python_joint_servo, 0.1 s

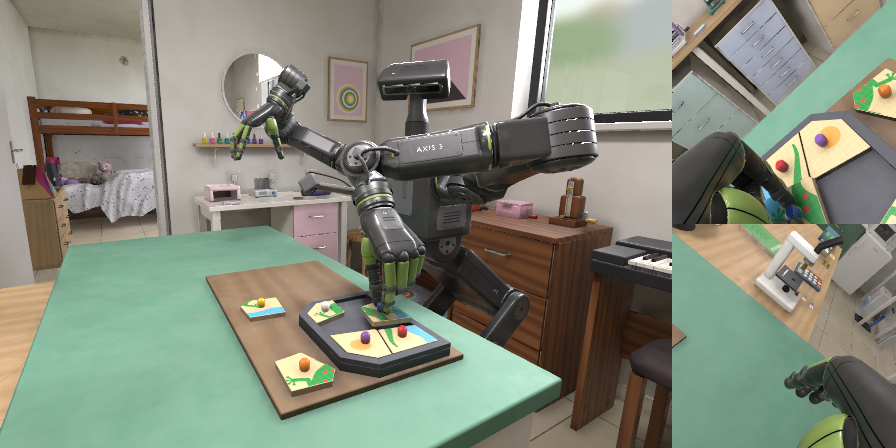R joints 123 46 -79 114 -90 99 -112, 418 -157 1054, 0 0 -100, 100 0 0, 96, tips 15 -12 123, 21 106 124, 4 106 125, -13 107 122, -28 104 102. L joints 124 60 -124 112 74 -103 126, 438 392 856, 0 1 -100, -16 -99 -1, 1, tips 15 -35 125, 16 -58 126, 7 -44 67, -10 -41 60, -22 -41 54. Torso joints 249. Camera 777 807 1083, -51 -83 -20, -85 52 1
right.servo_j([2.140, 0.799, -1.378, 1.985, -1.564, 1.719, -1.961])
right.gripper.move(0.096)
right.move_thumb(0.015, -0.012, 0.123)
right.move_index(0.021, 0.106, 0.124)
right.move_middle(0.004, 0.106, 0.125)
right.move_ring(-0.013, 0.107, 0.122)
right.move_little(-0.028, 0.104, 0.102)
left.servo_j([2.159, 1.046, -2.161, 1.958, 1.285, -1.801, 2.197])
left.gripper.move(0.001)
left.move_thumb(0.015, -0.035, 0.125)
left.move_index(0.016, -0.058, 0.126)
left.move_middle(0.007, -0.044, 0.067)
left.move_ring(-0.010, -0.041, 0.060)
left.move_little(-0.022, -0.041, 0.054)
torso.move(0.249)

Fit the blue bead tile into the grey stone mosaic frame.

left.servo_j([2.152, 1.047, -2.162, 1.958, 1.281, -1.796, 2.200])
left.gripper.move(0.000)
left.move_thumb(0.015, -0.042, 0.123)
left.move_index(0.017, -0.051, 0.124)
left.move_little(-0.021, -0.041, 0.054)
